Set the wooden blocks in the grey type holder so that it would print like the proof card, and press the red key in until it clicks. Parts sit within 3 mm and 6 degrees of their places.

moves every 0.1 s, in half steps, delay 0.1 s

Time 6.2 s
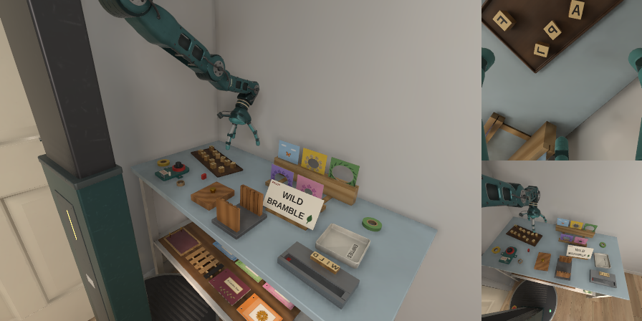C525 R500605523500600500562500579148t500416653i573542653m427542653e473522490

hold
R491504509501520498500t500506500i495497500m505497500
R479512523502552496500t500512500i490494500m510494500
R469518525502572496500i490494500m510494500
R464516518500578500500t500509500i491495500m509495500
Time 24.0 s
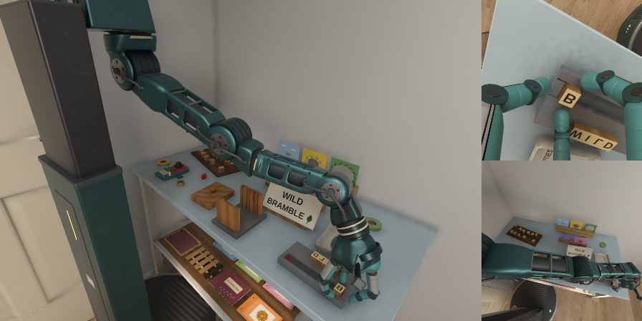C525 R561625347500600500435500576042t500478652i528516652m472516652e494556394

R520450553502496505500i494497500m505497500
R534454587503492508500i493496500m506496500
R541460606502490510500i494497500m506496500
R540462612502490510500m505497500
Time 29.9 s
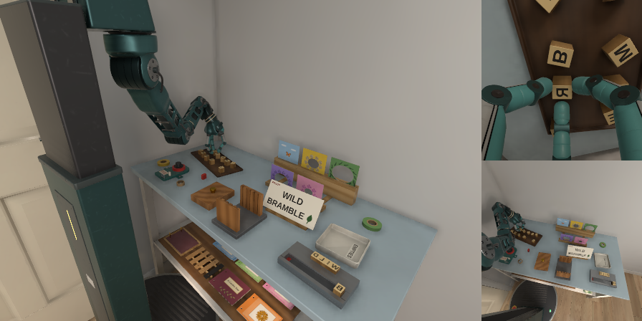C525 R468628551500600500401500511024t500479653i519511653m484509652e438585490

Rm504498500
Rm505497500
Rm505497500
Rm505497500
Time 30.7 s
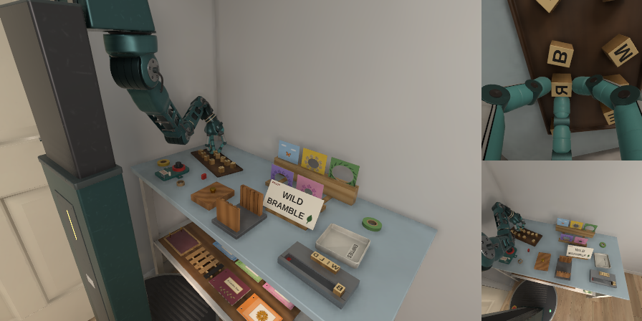C525 R468628551500600500401500511017t500479653i518510653m492505652e438584490

R506438496500502500500
R535434475498508499500
R569448448496516498500
R592460430496522498500
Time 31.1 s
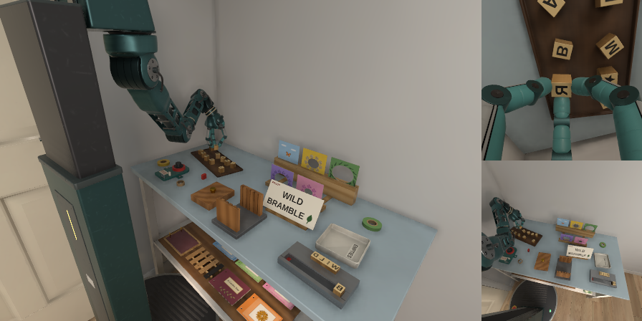C525 R473617548500600500401500515017t500479653i517510652m492505652e442583490

R599470425497524496500
R602478419496524494500
R601482416495524493500
R600482414496526491500
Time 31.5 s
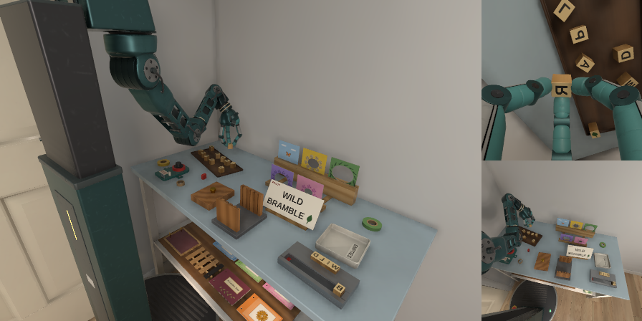C525 R494611531503600498405504531017t500479653i517510652m492505652e452585485

R598482413495526488500
R598482408497526485500
R594482407497528483500
R589478404497530483500
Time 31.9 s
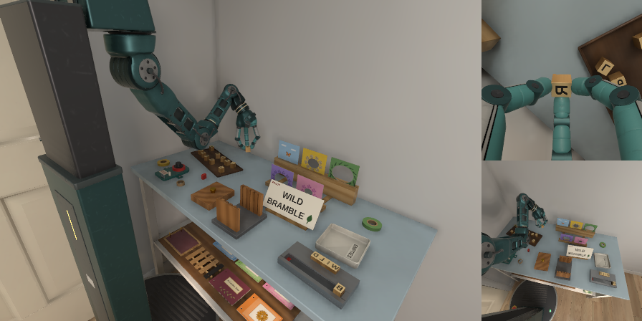C525 R515607512511599494413512549017t500479653i517510652m492505652e461586478

R586472402499532484500
R583470398504534484500
R581470398505538485500
R581472402509544491500
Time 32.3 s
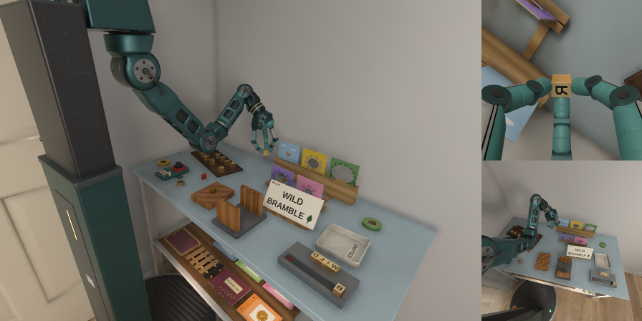C525 R533601491520598492429520568017t500479653i517510652m492505652e470585471

R585476408512548495500
R585486411515550497500
R585492413518552496500
R585498413521558495500
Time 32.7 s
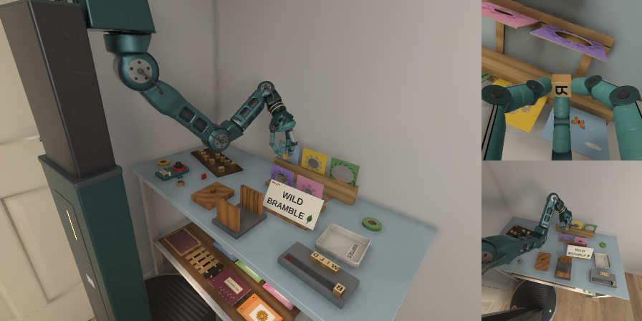C525 R553597470521598495463513592017t500479653i517510652m492505652e484577463

R585500415522560493500t500504498m502498499
R586502418522564491500
R582502423526566489500
R574502425527570487500
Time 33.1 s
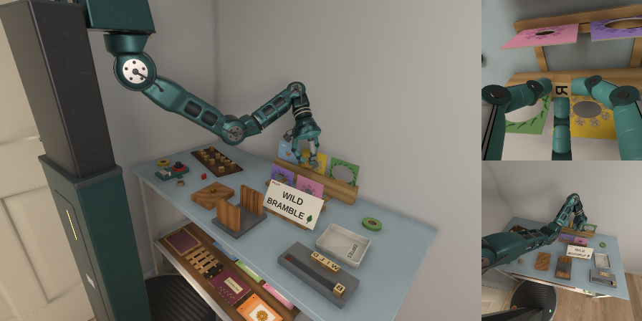C525 R569598454524597500502500600017t500480652i517510652m492505652e498564454

R564502427528574485500
R551504430530578486500
R540506430530580486500
R527510433530584486500
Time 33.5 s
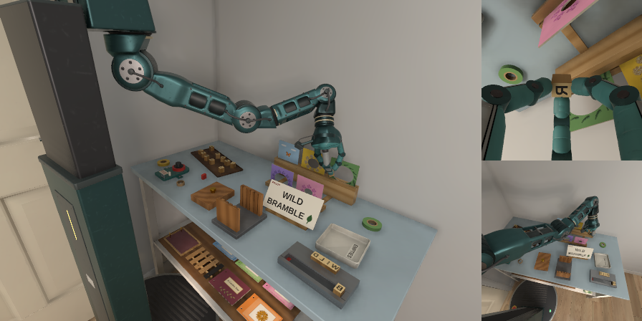C525 R583599438536593504558474577017t500480652i517510652m492505652e507550442

R516514437530586489500
R507514438529588492500
R501508440528588494500
R494506441529590497500
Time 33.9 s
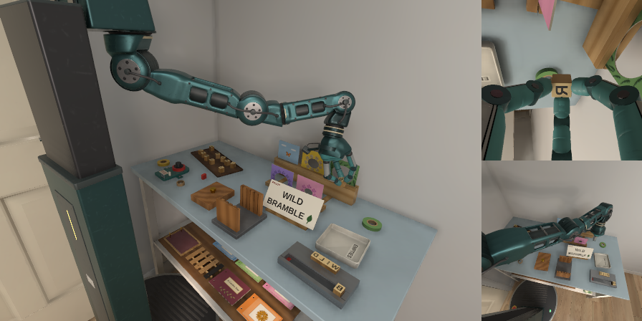C525 R585601426543590499587460530017t500480652i517510652m492505652e510543432

R490502441528590498500
R485498441527590500500
R483494440528588503500
R476494441528586507500
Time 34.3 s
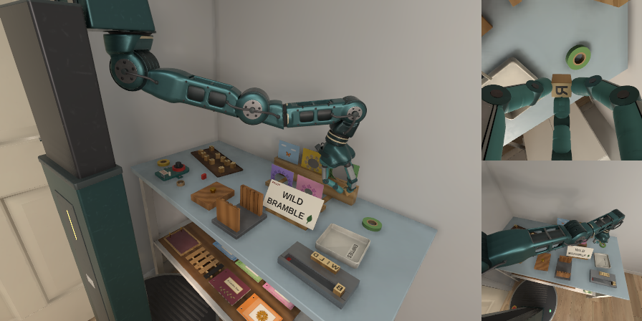C525 R583601413539591489584459463017t500480652i517510652m492505652e509542421

R472494441527586509500
R466502438525586513500
R465506437525584513500
R465510437523582512500
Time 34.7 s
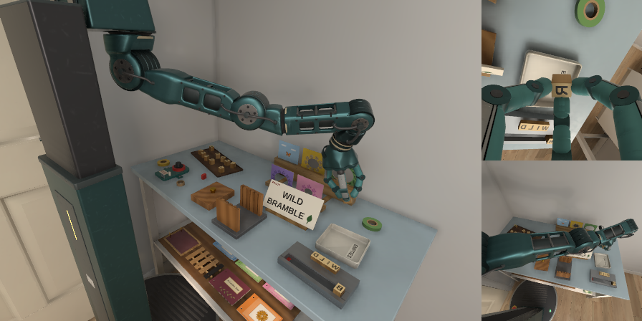C525 R576601401524596487547476415017t500480652i517510652m492505652e506543410

R465514437521580511500
R467516436519580512500
R469518437517580511500
R470518435514578507500
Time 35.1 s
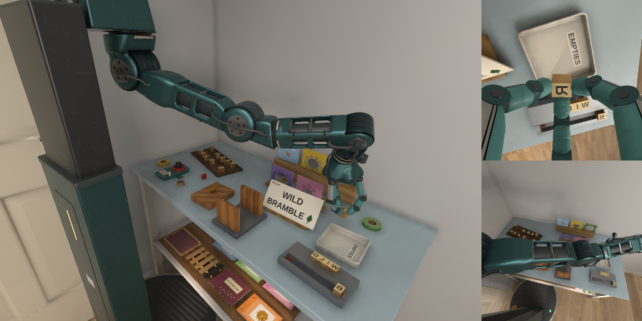C525 R569604387510599492492492401017t500480652i517510652m492505652e501548401

R471520434512576506500
R474522433511574505500
R475522434509572505500
R476526436507568504500
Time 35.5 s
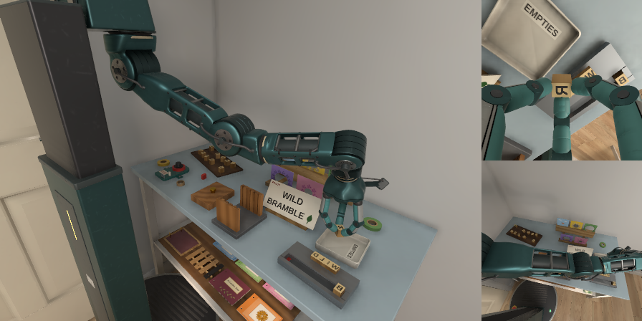C525 R563608374502600498441499419017t500480652i517510652m492505652e494555394

R478526437504564502500
R477530439502560501500
R477532444500554500500
R476538450500548500500i495499498
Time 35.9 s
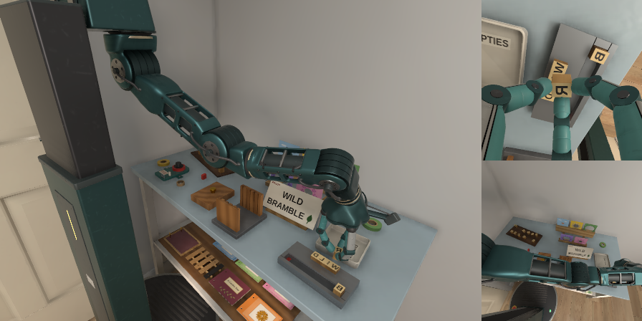C525 R558614361500600501411500454017t500480652i517510652m492505652e488561390

R476540459497540501500i495499498
R485528477497524501500i495499498
Ri495499498
R501500498i495499498
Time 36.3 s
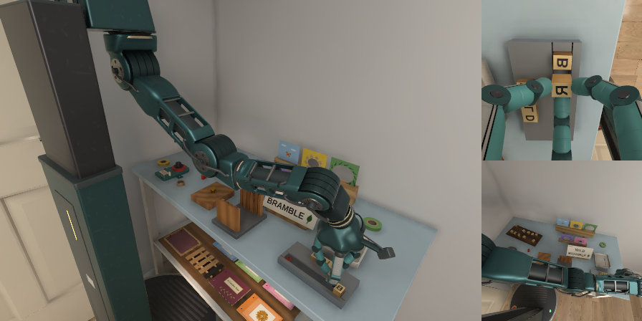C525 R554621354500600500403500476016t500480652i517510652m492505652e485565390

Ri495499498
Ri495499498
R499500502i495499498
R499508502500498500500i495499498
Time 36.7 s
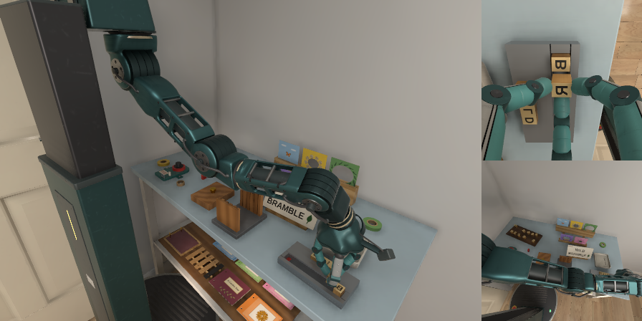C525 R554621353500600500403500476016t500480652i517510652m492505652e485565390

R498516504i495499498
R498518504500498500500i495499498
R499518502i495499498
R502516501i495499498
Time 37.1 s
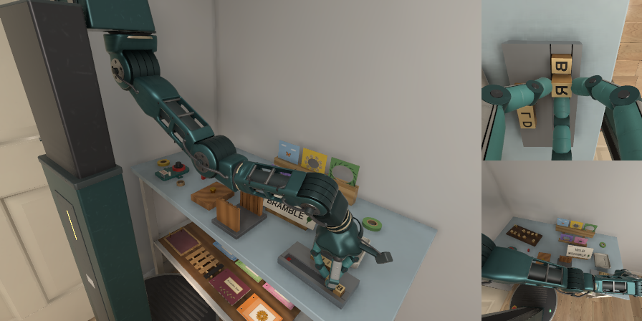C525 R554624354499600500403499475016t500480652i517510652m492505652e485565390

R503514499i495499498
R504510497i495499498
R502506496i495499498
R502502496i495499498
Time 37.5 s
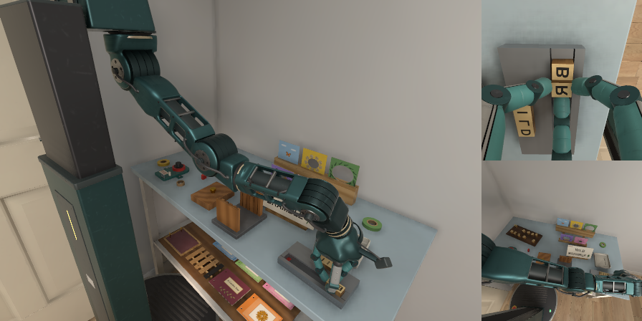C525 R555627354499600500403500475016t500480652i517510652m492505652e486563389

R501502498i495499498
Ri495499498m503498498
Ri495499498
Ri495499499
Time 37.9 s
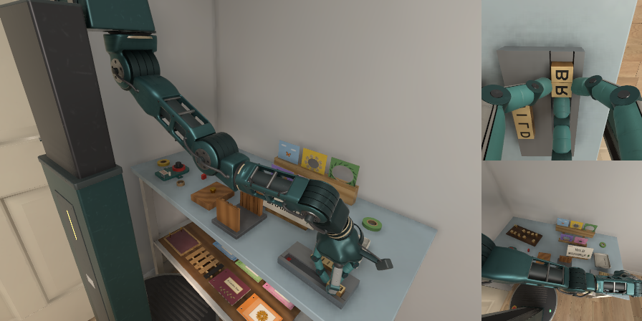C525 R555627353500600500403500475016t500480652i517510652m492504652e486563389

R500500500i495499499
Ri495499499
Rt500503499i496499498m502499499
Rt500501500i499500500m501500500
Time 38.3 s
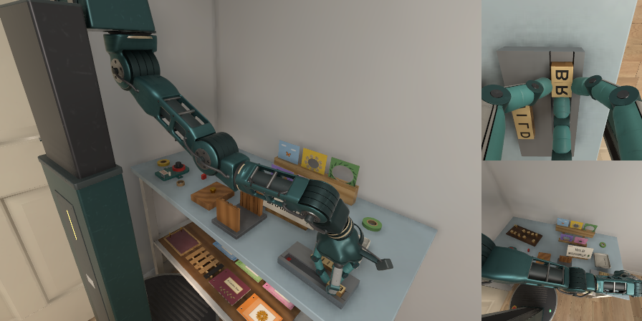C525 R555627353500600500403500475016t500480652i517510653m492504652e486563389

Rt500499500i501500500m499500500
Rt500499500i501501500m499501500
Rt500498500i502501500m498501500
Rt500497500i502501500m497501500
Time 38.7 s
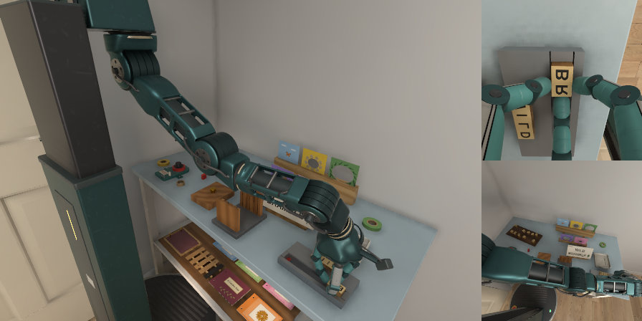C525 R555627353500600500403500475020t500478653i519511653m491505652e486563389

Ri503502500m497502500
Ri501501500m495503500
Rt500501500i499500500m491505500
Rt500502500
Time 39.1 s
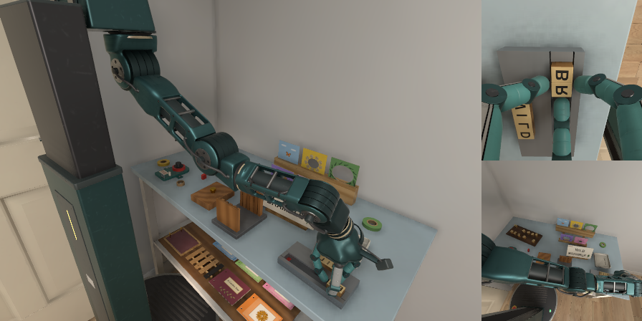C525 R555627353500600500403500475026t500476653i521512653m486508652e486563389

R500496500
R500476500
R500456509500498500500
R500450545502486501500
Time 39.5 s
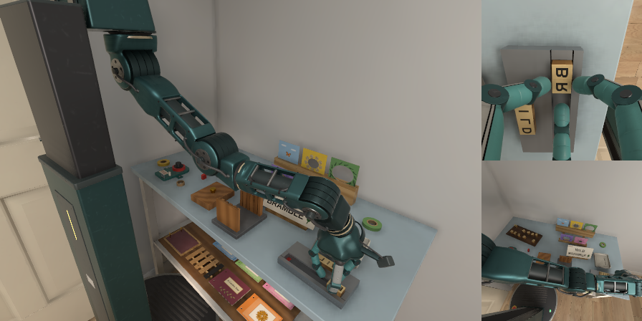C525 R555622354500600500403500474028t500477653i520511653m481511652e486564390

R500454585503474504500
R499456612503466504500
R498454623503464504500
R496452628503466504500
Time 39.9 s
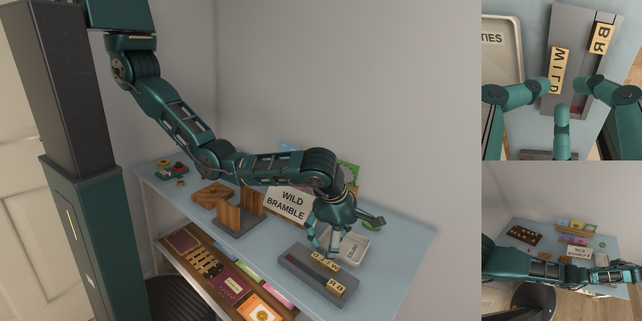C525 R555613375498600501411499454028t500477653i520511653m481511652e486572399

R494454627503466504500
R493456629503466504500
R492458631503466504500
R489462631501468503500
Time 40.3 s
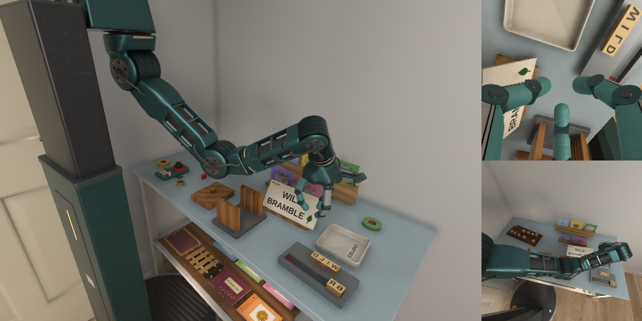C525 R553603401496600501425498434028t500477653i520511653m481511652e488576411

R487468632501468503500
R484476633503468504500
R480482631504470502500
R475490633503472499500
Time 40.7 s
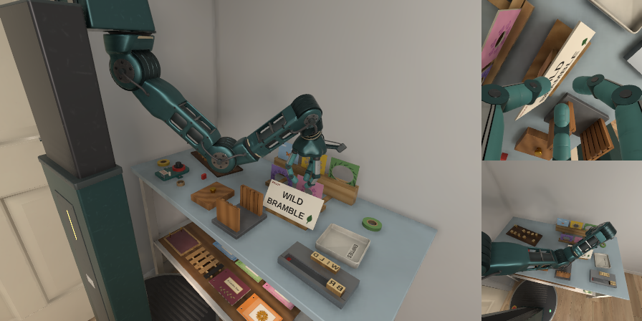C525 R550598429495600500442497419028t500477653i520511653m481511652e490578424

R469494632504472497500
R464498629504472496500
R460500628504472496500
R454502627504470496500
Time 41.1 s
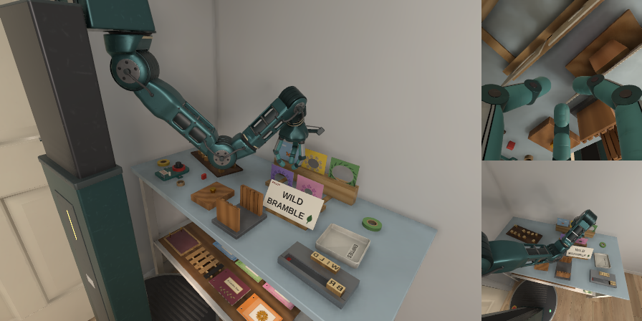C525 R542597456498600501460500408028t500477653i520511653m481511652e486582437

R450504625504468497500
R444508620503468499500
R439512617502466501500
R432520611500464500500
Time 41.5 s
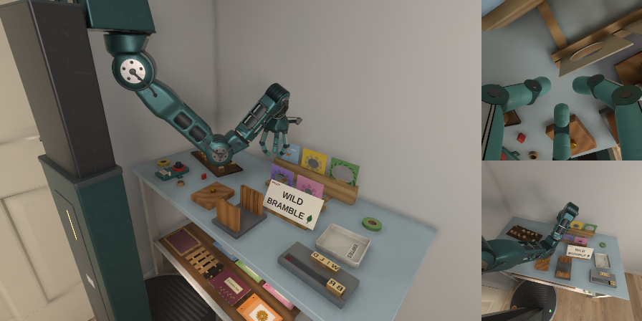C525 R531599482499600502483502402028t500477653i520511653m481511652e481585450

R427526604499462502500
R420532596499460502500
R416534590499458502500
R413536584500458500500
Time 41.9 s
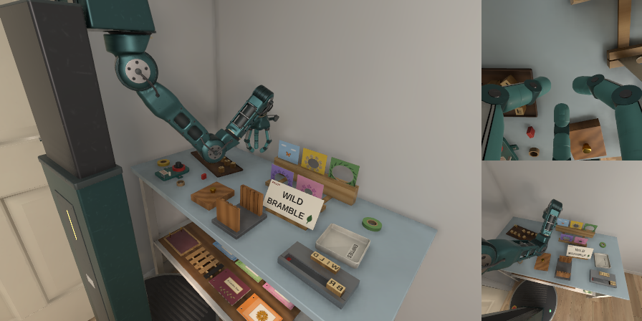C525 R514605503498600500512500401028t500477653i520511653m481511652e472588460

R411536578500458500500
R409536573500458500500
R413536570501458498500
R419536562503460499500
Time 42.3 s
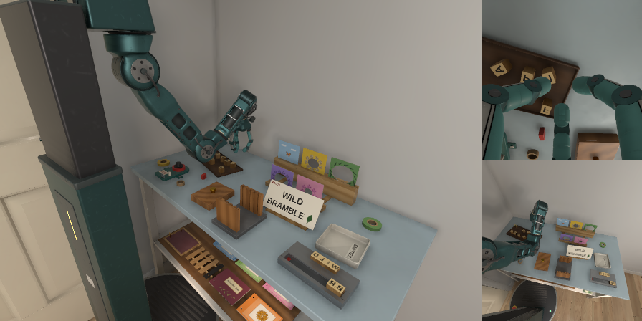C525 R496613519499600499542499409028t500477653i520511653m481511652e463591466

R425534556502462501500
R434532547502462501500
R447528538503466499500
R469516522501480498500
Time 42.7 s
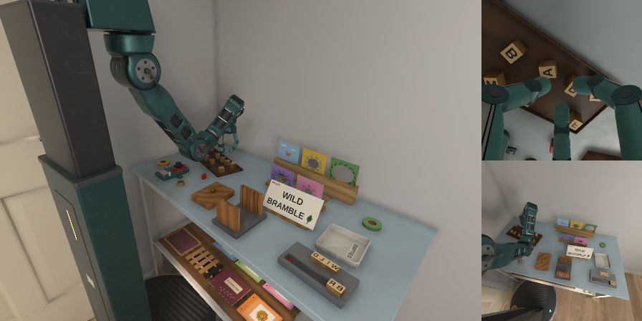C525 R482620529500600500565500424028t500477653i520511653m481511652e456592470

R489504508500492500500
R500500500
hold
hold
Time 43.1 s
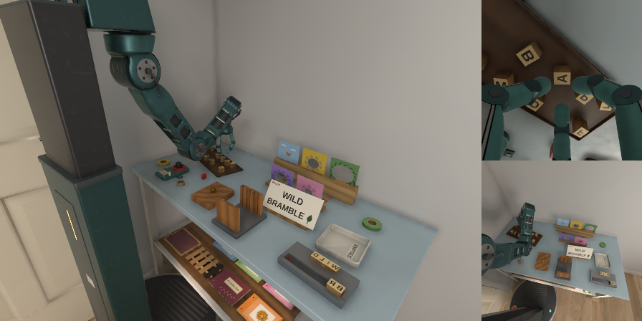C525 R480620530500600500567500426028t500477653i520511653m481511652e456592471

hold
R500510500
R500520500501502498500
R500528500
R500528500
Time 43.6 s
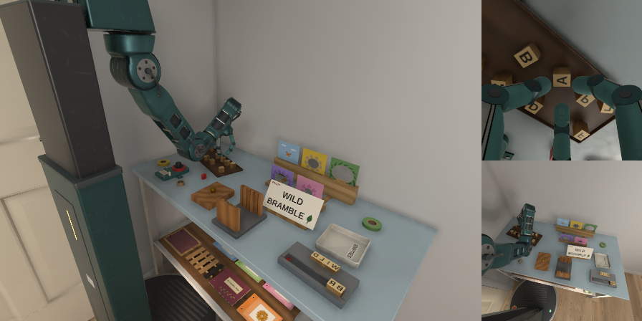C525 R480623530500600500567500425028t500477653i520511653m481511652e455593469

R500526500
R500520500
R500512500
hold
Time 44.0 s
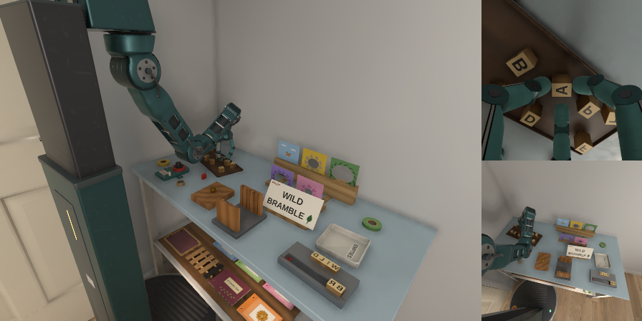C525 R480628530500600500567500425028t500477653i520511653m481511652e454594468

hold
hold
Rt500505500i495497500m504498500
hold
Rt500505500i495497500
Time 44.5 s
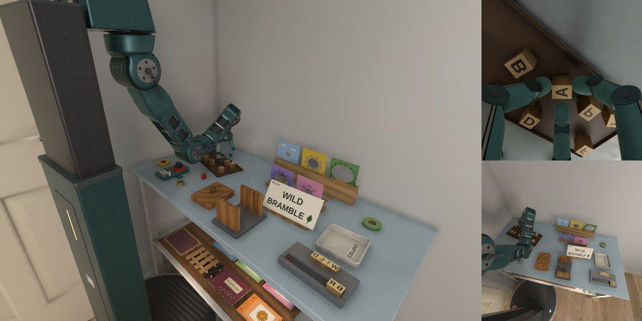C525 R480628530500600500567500425024t500480653i518510653m483510652e454594468

Rt500500499i499500499m504498500
Rm504498500
Rm504498500
Rm504498500
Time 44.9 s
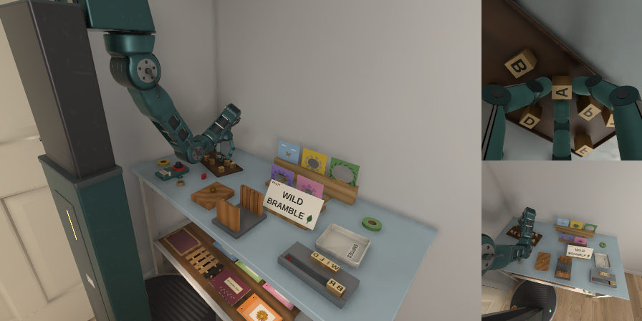C525 R480628530500600500567500425022t500479653i518511653m487508652e454594468

Rm504498500
Rm504498500
Rm504497500
Rt500502500i497498499m502499499
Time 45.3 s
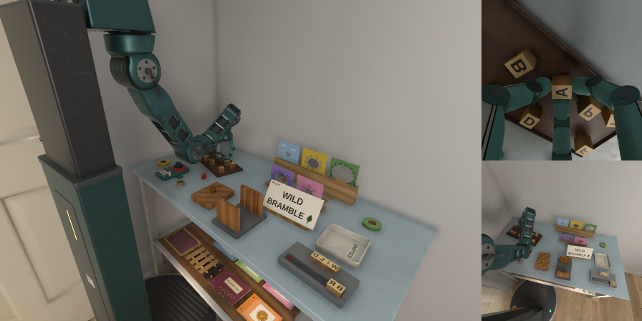C525 R480628530500600500567500425019t500479652i518511653m490506653e454594468

Rt500504499i494497498m503498498
R500482500
R500450500t500504498i494496498m503498498
R520432488501510503500
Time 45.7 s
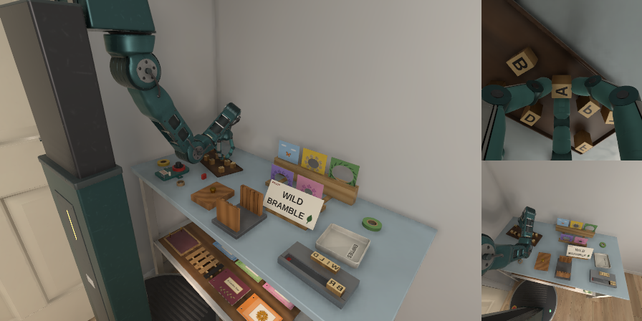C525 R480622530500600500566500425017t500480652i517510653m491505652e455593469

R554438465501526503500i495497498
R581450442500540504500
R593454433500546504500
R595456427501548503500
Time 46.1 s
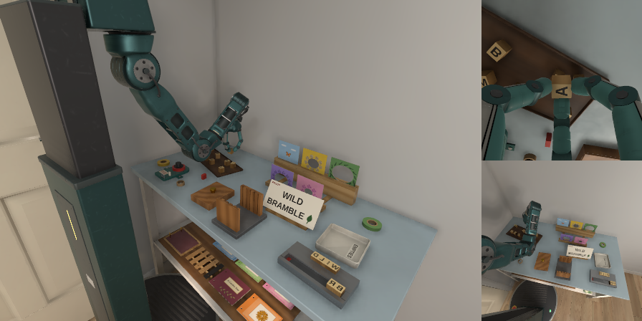C525 R494612520498600501546502411017t500480652i517510653m491505652e463591466

R597458424501550503500
R595460418501552503500
R594460416501550503500
R590460411500548500500i495496498
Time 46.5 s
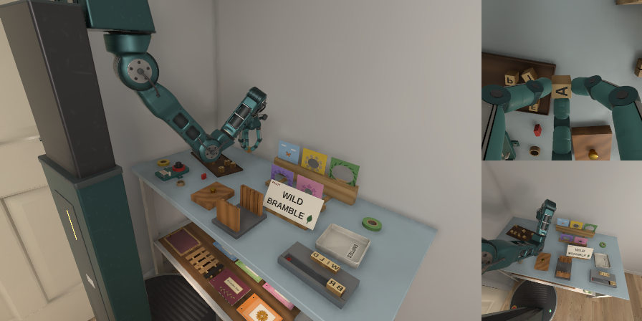C525 R515603503496600504511504401017t500480652i517510653m491505652e473588459

R585460404500548500500i495496498
R578462398501546498500i495496497
R574464394501542498500i495496497m502498499
R565472389498540499500i495496497
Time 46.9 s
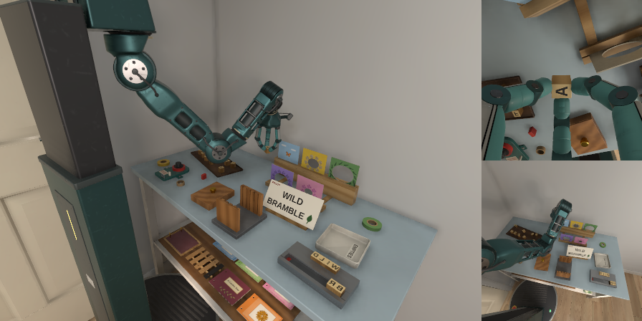C525 R532595482498600506478505403017t500480652i517510653m491505652e483584449

R561482385497538501500i495496498
R553490381496534503500i495496498
R549496377495532502500i496496498
R542500373494530504500i495495498m502498499
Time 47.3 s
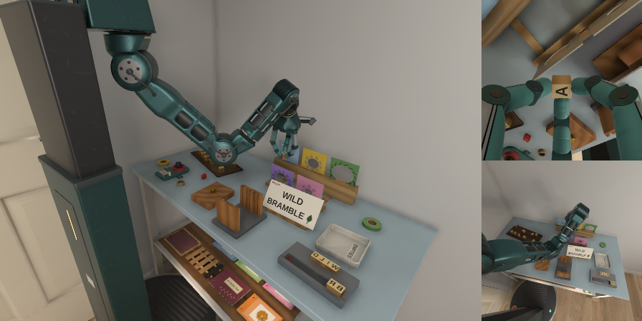C525 R543593457497600504453503412017t500480652i517510653m491505652e488580437

R536504372493528505500i495495498
R529508371493526505500i495495498
R525510371494526504500i495495497
R519516370496526503500i495495497m502498499
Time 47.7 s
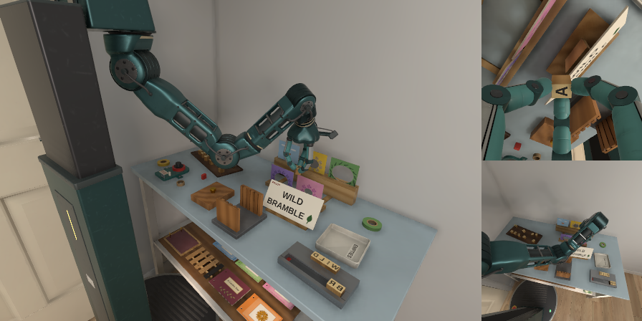C525 R550595426494600501435497424017t500480652i517510653m491505652e491576424

R514524370496526498500i495495497m502498499
R509532372497528496500i496495498m502498499
R504536372497528496500i496495498m502498499
R501538375497528496500i496495498m502498499
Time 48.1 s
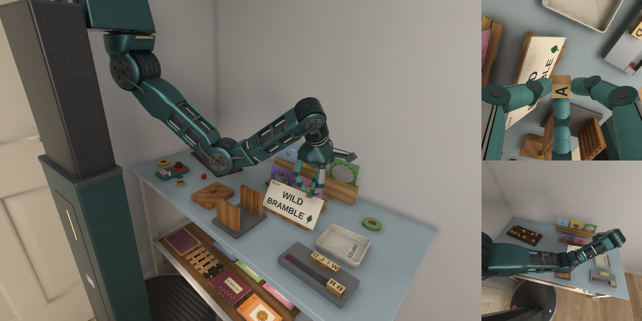C525 R552600402495600501422497437017t500480652i517510653m491505652e488575411

R500540377497530496500i496495497m502498499
R499540383498530495500i496495497m502498499
R499542387496528494500i496495498m502498499
R497542395496528496500i496495498m502498499
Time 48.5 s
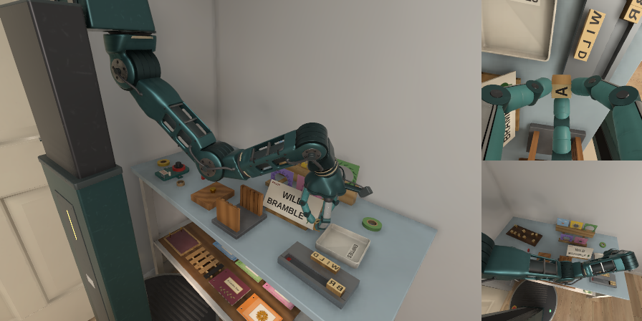C525 R552609377498600501411499455017t500480652i517510653m491505652e484574400

R494544405497528496500i496495498m502498499
R496544419497526496500i495495498m502498499
R498546434499524497500i495495498m502498499
R499536457498518499500i495495498m501498499
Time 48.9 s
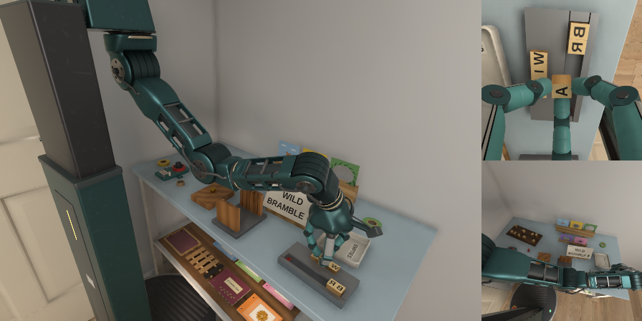C525 R551620358500600501403500475017t500480652i517510653m491505653e482571393

R498518481i495495498m501498499
Ri495495497m501498499
Ri495495497m502498499
Ri495495497m502498499
